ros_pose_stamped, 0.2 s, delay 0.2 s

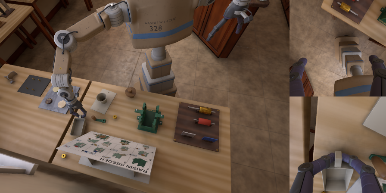R 360 -665 16, 24 -7 -97, 30 95 0, 7, tips 0 -11 144, 0 12 146. L 372 171 431, 0 0 -100, 0 -100 0, 126, tips 0 75 146, 0 -74 147. Base. Camera 826 -325 913, -47 10 -88, 29 96 -4
right_pose: {position: {x: 0.3605, y: -0.6651, z: 0.0165}, orientation: {x: 0.150, y: 0.980, z: -0.019, w: 0.127}}
right_gripper: {position: 0.0065}
right_thumb: {thumb_x: 0.0000, thumb_y: -0.0108, thumb_z: 0.1445}
right_index: {index_x: 0.0000, index_y: 0.0123, index_z: 0.1457}
left_pose: {position: {x: 0.3716, y: 0.1714, z: 0.4314}, orientation: {x: -1.000, y: 0.000, z: 0.001, w: 0.001}}
left_gripper: {position: 0.1261}
left_thumb: {thumb_x: 0.0000, thumb_y: 0.0746, thumb_z: 0.1460}
left_index: {index_x: 0.0000, index_y: -0.0740, index_z: 0.1466}
base: {forward: 0.0000, left: 0.0000, turn_left: 0.000}

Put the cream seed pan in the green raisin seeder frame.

right_pose: {position: {x: 0.3601, y: -0.6637, z: 0.0185}, orientation: {x: 0.150, y: 0.980, z: -0.019, w: 0.128}}
right_gripper: {position: 0.0000}
right_thumb: {thumb_x: 0.0000, thumb_y: 0.0221, thumb_z: 0.1225}
right_index: {index_x: 0.0000, index_y: -0.0357, index_z: 0.1077}
left_pose: {position: {x: 0.3715, y: 0.1715, z: 0.4315}, orientation: {x: -1.000, y: 0.000, z: 0.000, w: 0.000}}
base: {forward: 0.0000, left: 0.0001, turn_left: 0.000}
